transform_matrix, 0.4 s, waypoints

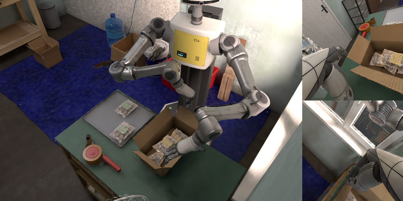R 425 122 982, 1 0 -100, 1 100 0, 0, tips 18 46 134, 25 55 136, 6 53 135, -11 56 132. L 746 234 997, -10 6 -99, -62 78 11, 104, tips 6 39 115, 25 -143 112, 6 -143 112, -12 -143 108. Base. Camera 1318 389 2003, -59 -33 -73, -47 88 -3
right matrix: -1.000 0.010 0.005 0.425 0.010 1.000 -0.002 0.122 -0.005 -0.002 -1.000 0.982; gripper: 0.000; thumb: 0.018 0.046 0.134; index: 0.025 0.055 0.136; middle: 0.006 0.053 0.135; ring: -0.011 0.056 0.132
left matrix: -0.778 -0.621 -0.099 0.746 -0.628 0.776 0.061 0.234 0.039 0.109 -0.993 0.997; gripper: 0.104; thumb: 0.006 0.039 0.115; index: 0.025 -0.143 0.112; middle: 0.006 -0.143 0.112; ring: -0.012 -0.143 0.108
base: 0.000 0.000 0.000

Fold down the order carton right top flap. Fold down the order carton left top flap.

right matrix: -1.000 -0.012 0.004 0.395 -0.012 1.000 -0.004 0.129 -0.004 -0.004 -1.000 0.969; thumb: 0.018 0.047 0.133; index: 0.024 0.053 0.135; middle: 0.006 0.054 0.135; ring: -0.011 0.056 0.131
left matrix: -0.566 -0.808 -0.161 0.763 -0.824 0.563 0.073 0.182 0.032 0.174 -0.984 0.988; thumb: 0.006 0.040 0.114
